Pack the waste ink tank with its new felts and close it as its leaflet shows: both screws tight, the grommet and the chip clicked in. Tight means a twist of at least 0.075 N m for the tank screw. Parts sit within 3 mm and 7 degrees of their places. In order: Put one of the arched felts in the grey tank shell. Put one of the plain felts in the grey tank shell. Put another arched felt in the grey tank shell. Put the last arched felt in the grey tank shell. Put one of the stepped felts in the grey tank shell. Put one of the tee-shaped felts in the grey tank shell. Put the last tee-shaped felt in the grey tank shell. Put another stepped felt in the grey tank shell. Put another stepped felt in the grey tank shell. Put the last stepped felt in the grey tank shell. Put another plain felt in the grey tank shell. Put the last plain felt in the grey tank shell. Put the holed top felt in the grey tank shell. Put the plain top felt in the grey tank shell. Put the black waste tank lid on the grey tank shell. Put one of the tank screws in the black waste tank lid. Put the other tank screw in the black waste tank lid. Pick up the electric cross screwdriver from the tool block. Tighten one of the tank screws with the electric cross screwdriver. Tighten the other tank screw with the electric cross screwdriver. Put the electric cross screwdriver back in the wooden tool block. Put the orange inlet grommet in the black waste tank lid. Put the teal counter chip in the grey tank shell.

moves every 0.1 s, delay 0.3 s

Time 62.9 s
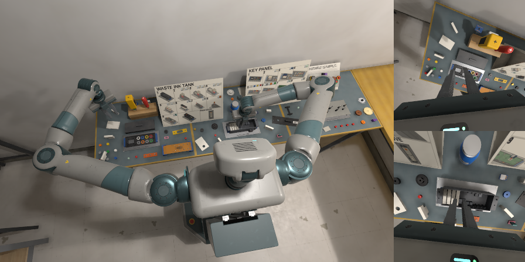C568 R571795382503600501599497515016e646695380 L380753380502600500579499562028e369680295

R559440502500500501500e552470447
R557441502e549475445 L500498500
R555445502e542483447
R549450501e536490452
R539461501499500500500e523494465
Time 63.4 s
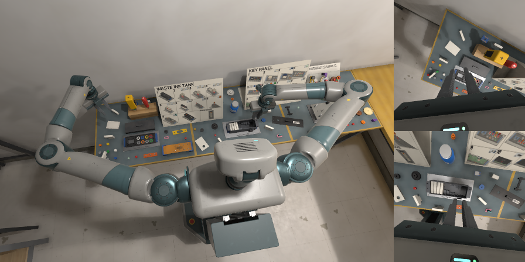C568 R592772384501600500599499515016e668681363 L373753384500600500573500568028e370680298

R528472501e516497476
R516485500e508498488
Re503499496
hold
R501499499
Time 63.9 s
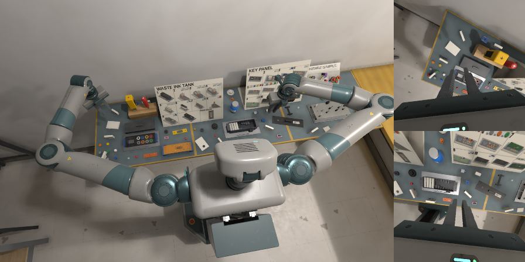C568 R609755385500600500599500515016e682676344 L373752384500600500573500568028e370680298

hold
hold
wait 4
B504498500
B514492500
B527484500
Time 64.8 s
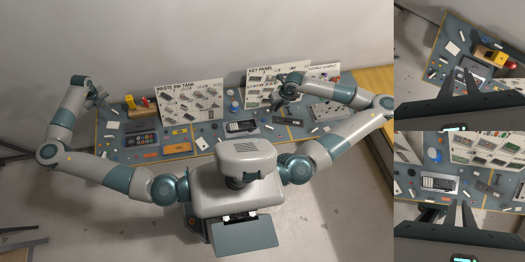C568 R610754385500600500599500515016e683676343 L373752384500600500573500568028e370680298

L503500504499500500500 B537479500
B538478500
B531482500
B516490500
hold
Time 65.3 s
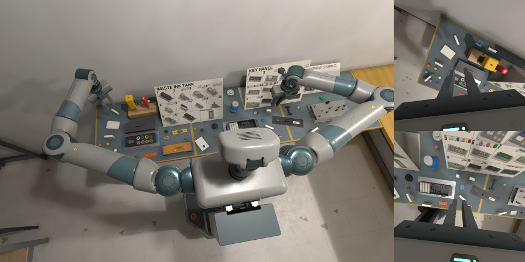C568 R614754397500600500599500515016e687676353 L377752396500600501573500568028e374680309

L496496488
hold
hold
hold
hold
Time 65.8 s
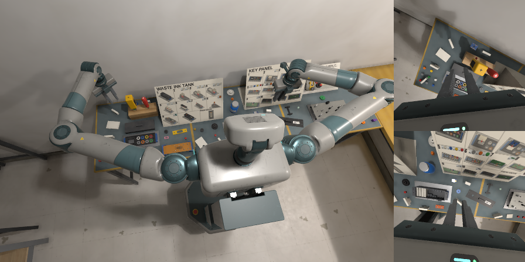C568 R617753401500600500599500515016e691676361 L380752401500600501573500568028e377680316

hold
hold
hold
R500498498
hold
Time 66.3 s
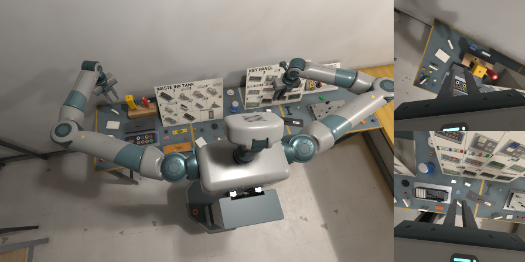C568 R617754404500600499599500515016e690676361 L381753404500600500573500568028e378680318

hold
L498504501500499500500
L494511502500498500500
L487524505500496500500
L480538509500494500500
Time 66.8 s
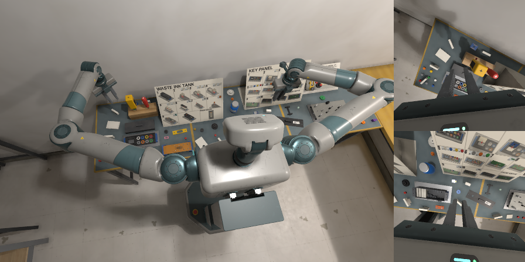C568 R617754403500600500599500515016e690676361 L380753403500600500573500568028e378680317

L473552514500491500500
L468561517500490500500
L466565518501489501500
L465566517501489501500
L467562516501489501500
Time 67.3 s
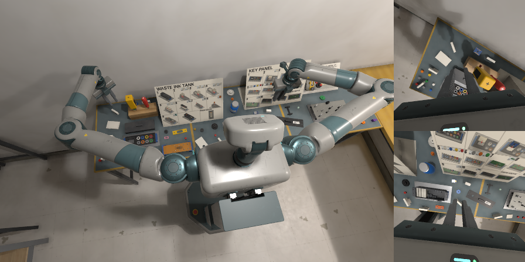C568 R617754403500600500599500515016e690676361 L373765406501600499568500573028e379684321

L471556514501490501500
L478543511501492501500
L485530508
L491515504
L496506501501499501500
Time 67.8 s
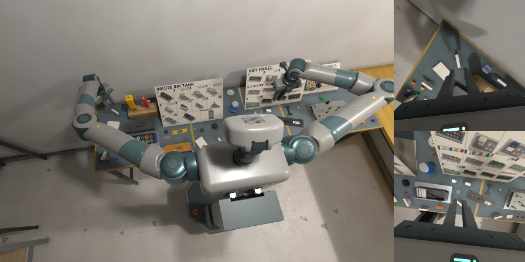C568 R617754403500600500599500515016e690676361 L360791413501600499556500583028e385696335

hold
L500499499
hold
hold
L500506500
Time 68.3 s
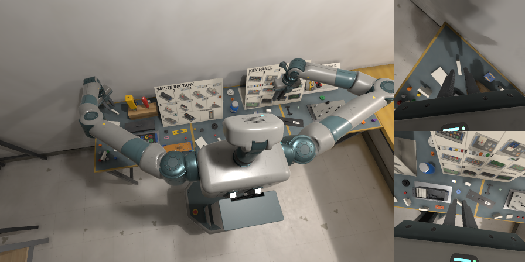C568 R617754403500600500599500515016e690676361 L357797415500600500554500584028e388701340

L498514500
L498525500
L499531500
L500529500
L500522498
L501512499
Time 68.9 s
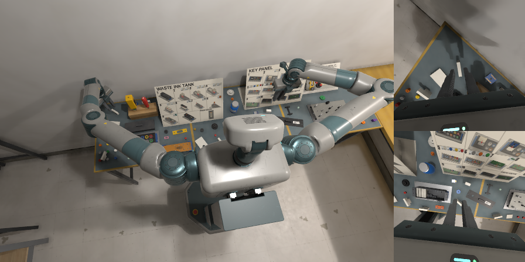C568 R617754403500600500599500515016e690676361 L356800415500600500554500584028e389704342

hold
hold
hold
L501499498500500501472
hold
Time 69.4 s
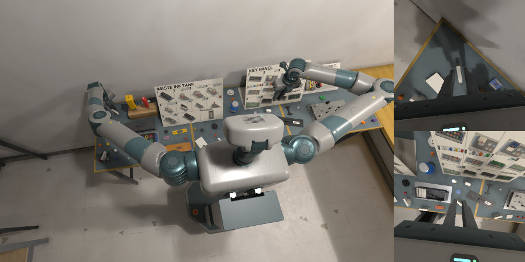C568 R617754403500600500599500515016e690676361 L356809415500600500554500584028e392709345

hold
L500499498500500500500
hold
L501499499
hold
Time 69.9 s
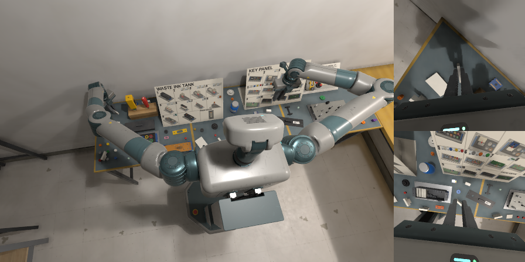C568 R617754403500600500599500515016e690676361 L356809415500600500554500584008e392709344

hold
hold
R506499498 L501490499e500493502
R513500497 L501479498
R528500494 L503461496
R540500492 L508449493
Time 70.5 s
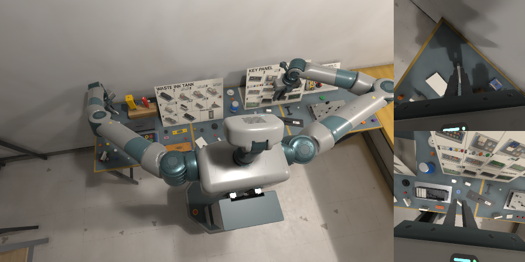C568 R617754403500600500599500515016e690676361 L356809415500600500554500584008e392709344

R550500490 L518450486
R552500490 L527460478
R544500492 L534473471500501499500
R531500495500500500500 L538482468500502499500
R517500497 L539488467500503499500
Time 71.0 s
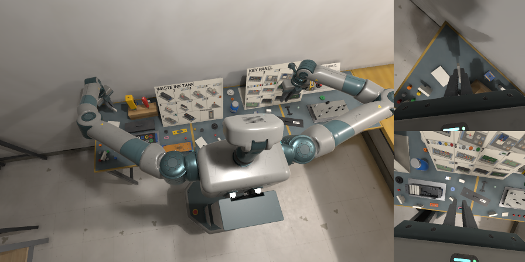C568 R630754401500600500599500515016e696680351 L359794413499600500554500584008e386699338

L541492467499505499500
L550495460499507499500
R501499499 L560496455499509499500e489492464
L573497455500511499500
L582497462500511499500
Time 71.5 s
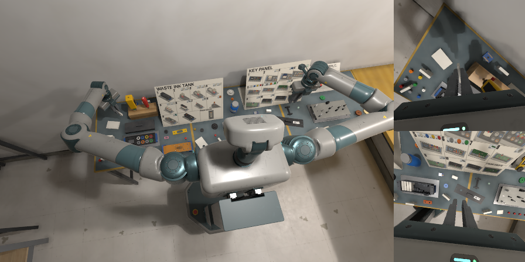C568 R640754400500600500599500515016e701684340 L374788401499600500557500582008e379692321

L589497475499512499500
L592498486499512499500
L594498494499512499500e511501539
L593498497499512499500e515501548
L589498497499511499500e518501552
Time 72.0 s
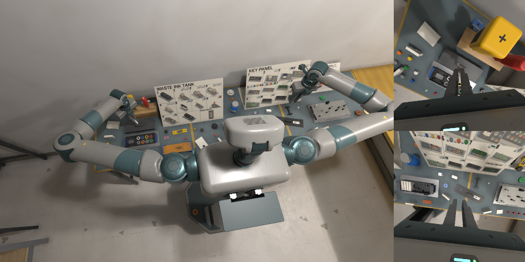C568 R640754399500600500599500515016e701684340 L404786387499600501568500573008e376690311

L581498497500510499500e520502551
L569499497500509499500e521501548
Re499498502 L561499498500508499500e521503544
L564501498500508499500e527505549
L574502497500509499500e535508557
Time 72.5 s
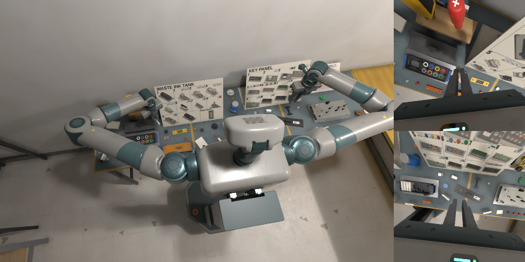C568 R640754400500600500599500515016e701684340 L439786386499600500579501562008e381691328

L584503498500510499500e546511566
L590503498500511499500e554512569
L592503497500511499500e563513569
L593503497500512499500e570512567
L593504497500512499500
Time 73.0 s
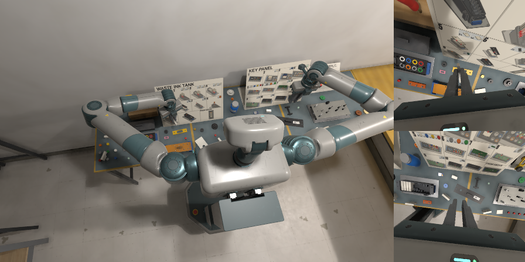C568 R640754400500600500599500515016e701684340 L468787386499600500586500552008e393693349

L593503497500512499500
L592503497500512499500
L592503497501512499500
L592503497501511499500e591511537
L592503497501511500500
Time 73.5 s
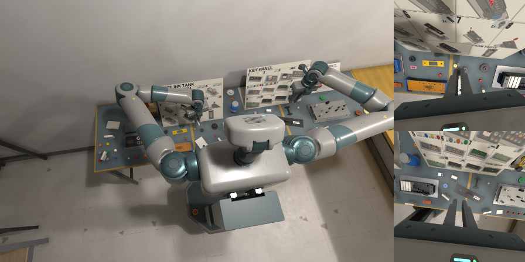C568 R640754400500600500599500515016e701684340 L505788386499600500593501537008e420698376

L589503497500511499500
L584503497500511499500
L571503497500508499500
L559503497501506499500
L549503498
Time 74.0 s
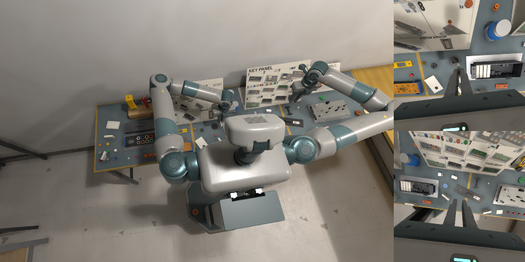C568 R640754400500600500599500515016e701684340 L542790385499600499598501522008e456702391

L544504498
L538504498
L532503498
L521501499
hold
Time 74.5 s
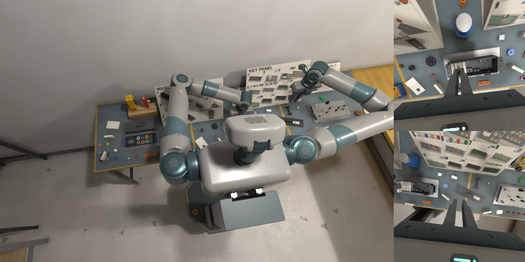C568 R640754400500600500599500515016e701684340 L565792385499600500599501515008e481706393

hold
hold
hold
hold
hold
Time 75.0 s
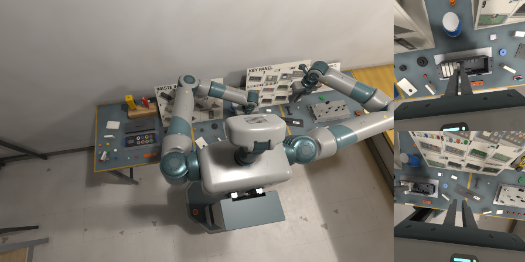C568 R640754400500600500599500515016e701684340 L572793385500600500599500515008e489707393

hold
L498500499
hold
hold
hold
hold
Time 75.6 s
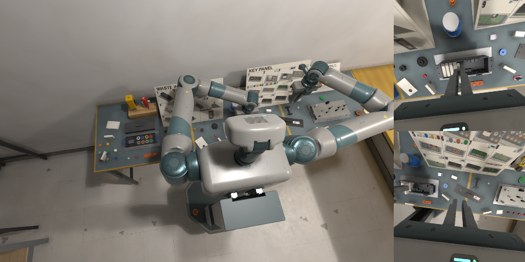C568 R640754400500600500599500515016e701684340 L572793385500600500599500515008e489707393

L499503499500500498500
L498507499500500496500
L498511500
L498513501
L498514502
L499514502
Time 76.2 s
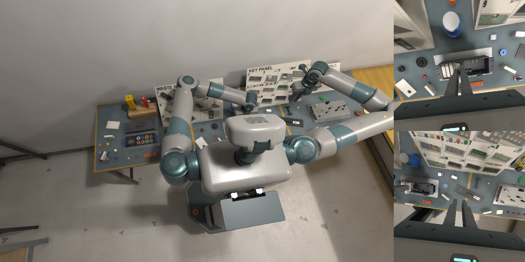C568 R640754400500600500599500515016e701684340 L571794385502600500599498515008e488708393

L500513500
L500514500
L499516499
L498516499
L498512499
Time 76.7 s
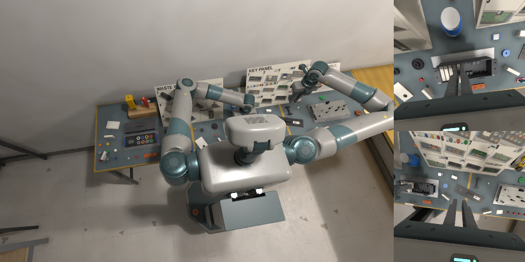C568 R640754400500600500599500515016e701684340 L571800386503600500599497515008e486712392

hold
hold
hold
hold
L500500499501500500510
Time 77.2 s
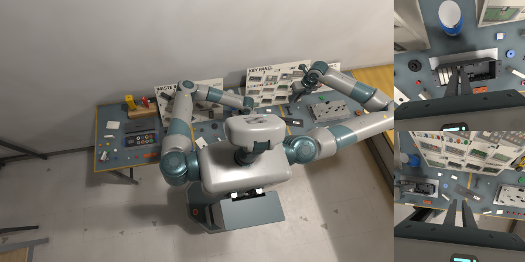C568 R640754400500600500599500515016e701684340 L571805386503600500599497515008e487715391

L500499499501500500508
hold
L499499499
L499495499
L499489499
L497482497500499500500
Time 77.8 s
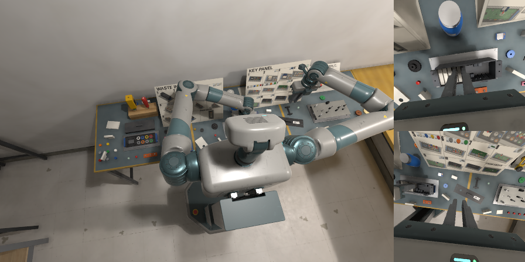C568 R640754400500600500599500515016e701684340 L571805386503600501599497515016e487715391

L493477494500498500500
L483478485500494500500
L470484473499489501500
L456491461499483501512
L445496451499478502500
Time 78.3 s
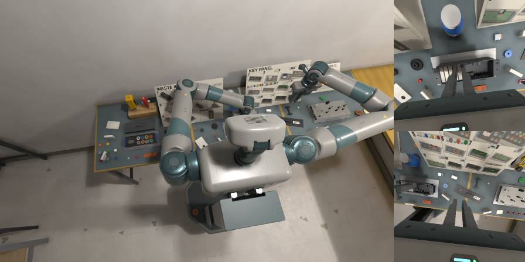C568 R640754400500600500599500515016e701684340 L571801385503600501599497516016e486713392

L441498447499477502500
L442499447499477502500
L451499455499480502500
L463499466499485502500
L476500478499491501500
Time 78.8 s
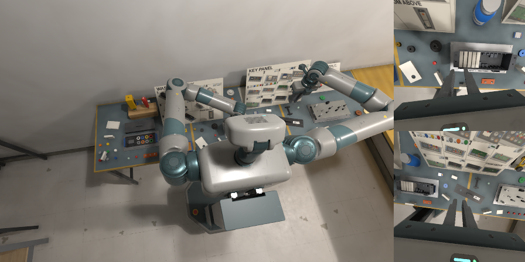C568 R640754400500600500599500515016e701684340 L554797371502600501593498538028e473712392

L487500488499495501500
L494500494
hold
hold
hold
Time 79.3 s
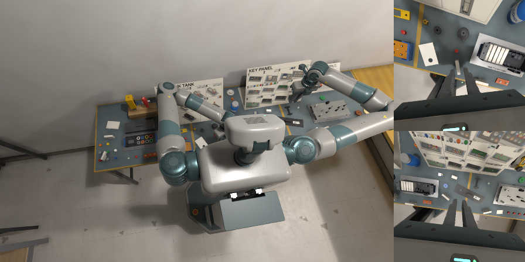C568 R640754400500600500599500515016e701684340 L540797358500600500583500555028e463716389

L499507499500501500500
L498515499
L498526499
L499531499
L499529499
L499522498
